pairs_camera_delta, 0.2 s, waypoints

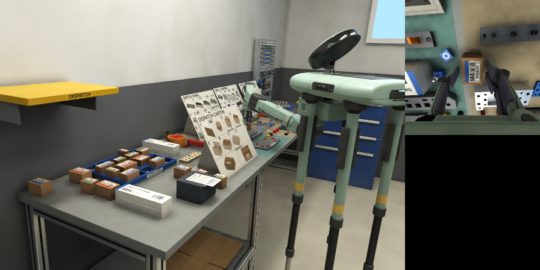R 316 -92 2290, -4 96 26, 54 -20 82, 57. Base. Camera 553, 4 -96 -26

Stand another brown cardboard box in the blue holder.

position x=-1 y=+6 z=+2 rotation rx=+0.1 ry=+0.0 rz=+0.0 grip=-24 | base forward=+0 left=+0 turn_left=+0.0
